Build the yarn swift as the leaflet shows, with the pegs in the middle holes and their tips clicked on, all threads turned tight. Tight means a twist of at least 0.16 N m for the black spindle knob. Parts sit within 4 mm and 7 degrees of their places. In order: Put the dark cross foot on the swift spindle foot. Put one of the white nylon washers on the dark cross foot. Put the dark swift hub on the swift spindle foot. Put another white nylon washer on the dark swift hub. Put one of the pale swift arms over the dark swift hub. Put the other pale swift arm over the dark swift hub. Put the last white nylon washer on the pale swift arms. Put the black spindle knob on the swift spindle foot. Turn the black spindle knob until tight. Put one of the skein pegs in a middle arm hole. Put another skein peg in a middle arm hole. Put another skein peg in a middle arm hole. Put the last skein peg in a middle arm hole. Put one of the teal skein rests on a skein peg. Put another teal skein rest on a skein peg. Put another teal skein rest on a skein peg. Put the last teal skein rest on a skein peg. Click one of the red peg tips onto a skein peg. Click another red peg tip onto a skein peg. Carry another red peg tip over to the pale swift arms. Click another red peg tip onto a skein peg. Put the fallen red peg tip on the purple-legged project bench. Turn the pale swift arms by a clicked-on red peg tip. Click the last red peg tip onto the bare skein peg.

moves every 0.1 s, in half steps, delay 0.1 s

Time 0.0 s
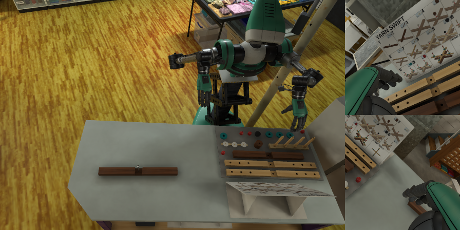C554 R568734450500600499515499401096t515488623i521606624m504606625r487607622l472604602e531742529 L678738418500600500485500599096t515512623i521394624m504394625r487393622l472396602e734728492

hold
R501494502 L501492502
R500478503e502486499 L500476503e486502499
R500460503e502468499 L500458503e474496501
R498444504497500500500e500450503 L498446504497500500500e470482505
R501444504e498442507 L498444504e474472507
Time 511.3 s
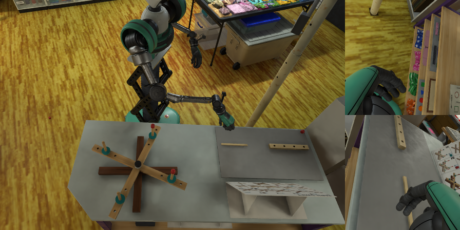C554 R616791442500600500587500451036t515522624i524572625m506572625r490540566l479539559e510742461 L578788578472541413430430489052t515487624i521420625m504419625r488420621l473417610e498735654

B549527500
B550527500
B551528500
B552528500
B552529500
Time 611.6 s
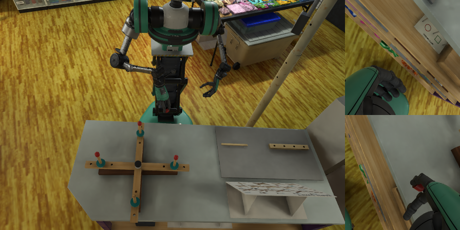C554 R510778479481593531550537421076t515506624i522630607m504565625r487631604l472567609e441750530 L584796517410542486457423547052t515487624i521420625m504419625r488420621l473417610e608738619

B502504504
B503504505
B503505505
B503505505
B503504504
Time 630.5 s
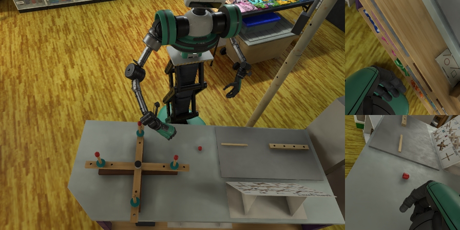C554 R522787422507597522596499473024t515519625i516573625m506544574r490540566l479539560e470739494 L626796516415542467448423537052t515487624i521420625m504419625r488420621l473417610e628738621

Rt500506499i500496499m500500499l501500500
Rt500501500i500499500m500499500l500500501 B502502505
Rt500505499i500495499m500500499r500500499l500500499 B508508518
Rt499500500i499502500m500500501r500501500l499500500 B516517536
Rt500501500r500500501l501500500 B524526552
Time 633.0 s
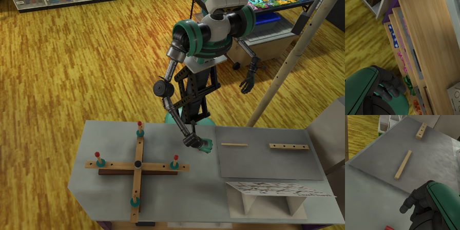C554 R573805410500596528600500498022t515521624i515572625m506544575r490540566l478539560e514742466 L658796527427542445440423521052t515487624i521420625m504419625r488420621l473417610e631738628

R500530500
hold
hold
hold
hold
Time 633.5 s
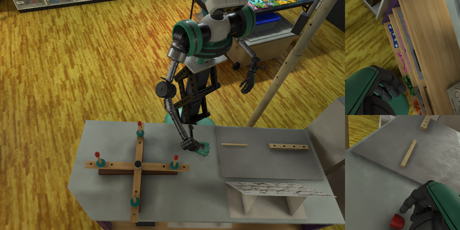C554 R573810410500596527600500498022t515521624i515572625m506544575r490540566l478539560e515743466 L658796527427542445440423521052t515487624i521420625m504419625r488420621l473417610e631738628

hold
hold
hold
R500498500500498500500
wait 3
Rt500505500i500496500
hold
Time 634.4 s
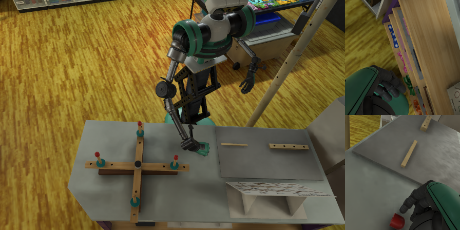C554 R573810410500596527600500499021t515522624i515572625m506544575r490540566l478539560e516743466 L658796527427542445440423521052t515487624i521420625m504419625r488420621l473417610e631738628

Rt500505500
Rt500504500i500496500
Rt500504500i500496500
Rt500504500
Rt500504500i500496500
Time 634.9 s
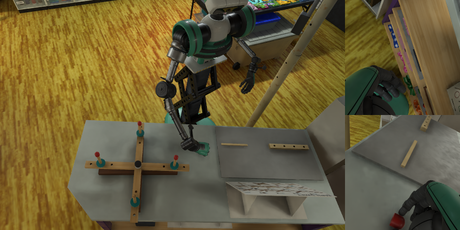C554 R573810410500596527600500499010t515529624i515566625m506544575r490540566l478539560e516743466 L658796527427542445440423521052t515487624i521420625m504419625r488420621l473417610e631738628

Rt500504500i500496500
Rt500499500i499500500
Rt500504499i501496499m500500499r500500499l501500499
Rt500509497i501491497m500500497r500500497l501500497
Rt501513496i502488496
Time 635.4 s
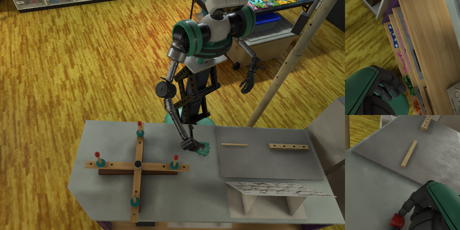C554 R573810410500596527600500499008t515531624i515564625m506544574r490540565l479539559e516743466 L658796527427542445440423521052t515487624i521420625m504419625r488420621l473417610e631738628

Rm500500497r500500497l501500497
Ri502489497m500500497r500500497l501500497
Rm500500497r500500497
Rm500500497r500500497l500500498
Rm500500497r500500497l500500498
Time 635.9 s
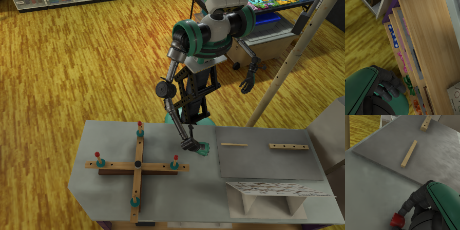C554 R573810410500596527600500499007t515532624i516564625m506544569r490540560l479539554e516743466 L658796527427542445440423521052t515487624i521420625m504419625r488420621l473417610e631738628

hold
Ri501488497m500500497r500501497l500501498
hold
Rm500500497
hold
Rm500501498r499501499l500501499
hold
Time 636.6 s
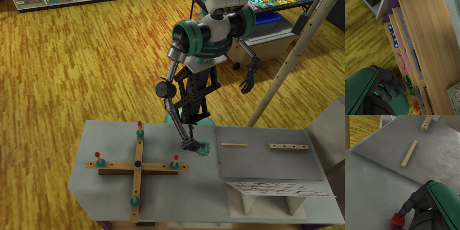C554 R573810410500596527600500499007t515532624i515564625m507545563r490541557l478541551e516743466 L658796527427542445440423521052t515487624i521420625m504419625r488420621l473417610e631738628

hold
R500498500r500502499l500501499
R500494500
R500490500
R500486500
R500484500
R500482500
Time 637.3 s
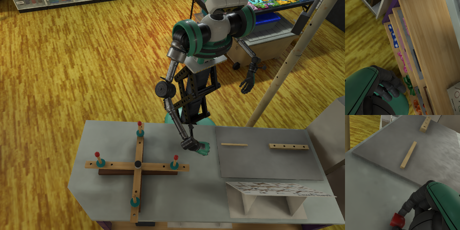C554 R573808410500596527600500499007t515532624i515564625m507545563r490543556l478542550e514742466 L658796527427542445440423521052t515487624i521420625m504419625r488420621l473417610e631738628

R500478500
R500476500
R500474500
R500474500502500499500
R500476500
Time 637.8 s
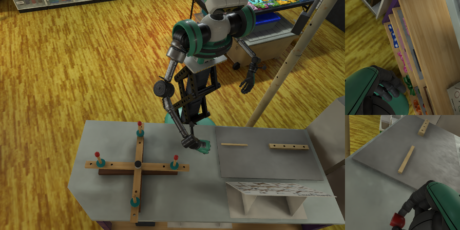C554 R573802410500596527600500499007t515532624i515564625m507545563r490543556l478542550e512741466 L658796527427542445440423521052t515487624i521420625m504419625r488420621l473417610e631738628

R500482500
R500490500
hold
R500498500
hold
R500498500497500500500
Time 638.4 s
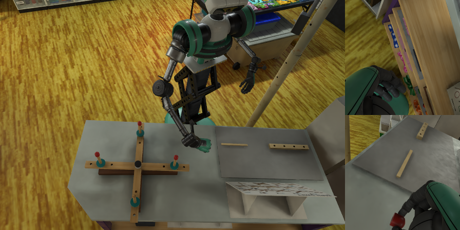C554 R573799410500596528600500499007t515532624i515564625m507545563r490543556l478542550e511741466 L658796527427542445440423521052t515487624i521420625m504419625r488420621l473417610e631738628

R498500501492496497500
R500500503483494496500
R500502506476490494500
R498500507471488494500
R498502507469488492500
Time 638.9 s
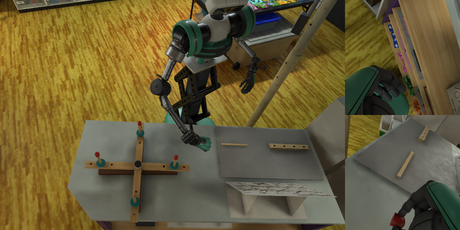C554 R573799410503599512600496506007t515532624i515564625m507545563r490543556l478542550e506742470 L658796527427542445440423521052t515487624i521420625m504419625r488420621l473417610e631738628

R498502507468488491500
R500502506468488491500
R500502506469486492500
R498504507469486492500
R498504507468488491500
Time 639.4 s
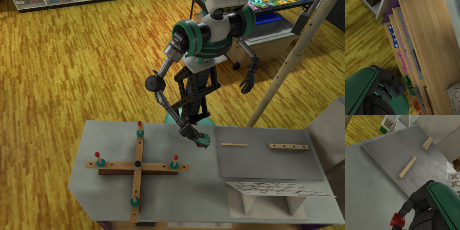C554 R573800410510599488598493518007t515532624i515564625m507545563r490543556l478542550e500742477 L658796527427542445440423521052t515487624i521420625m504419625r488420621l473417610e631738628

R497504505466488492500
R497504505466488492500
R498504507469488492500
R500504506469488492500
R498504504469488492500
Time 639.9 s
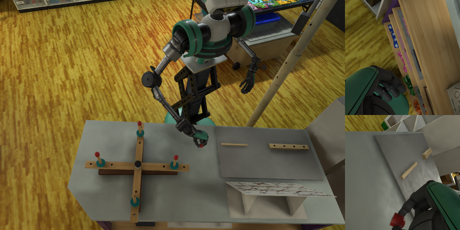C554 R572800411520589460595492531007t515532624i515564625m507545563r490543556l478542550e494744487 L658796527427542445440423521052t515487624i521420625m504419625r488420621l473417610e631738628

R497506505466488492500
R497506505466486492500
R498506507468486491500
R498504504468488491500
R498508504469488492500
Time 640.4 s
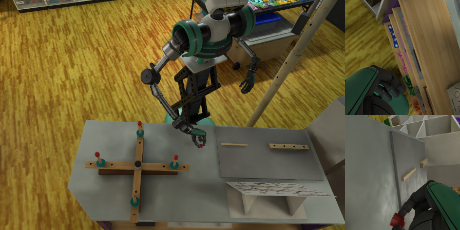C554 R572801411533573439590496544007t515532624i515564625m507545563r490543556l478542550e492747496 L658796527427542445440423521052t515487624i521420625m504419625r488420621l473417610e631738628

R500516503473490494500
R500526503478492496500
R500530500
R500526500
R500514500500498500500
